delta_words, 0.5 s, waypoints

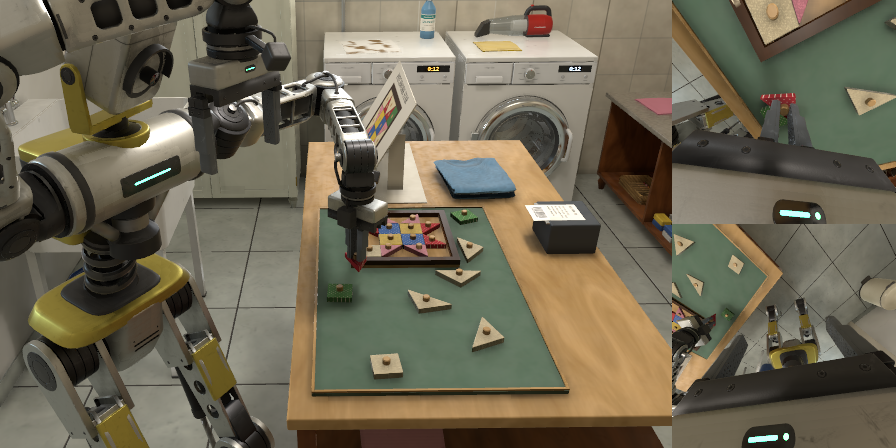R -123 305 770, 0 100 0, -56 0 -83, 110. L 37 659 1098, 0 100 0, 79 0 -61, 12. Base. Camera 743, 0 48 88, 100 1 0

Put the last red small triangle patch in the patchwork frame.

R right 0 L right 18 up 1 away 69 cw 32 close 12 B500500500
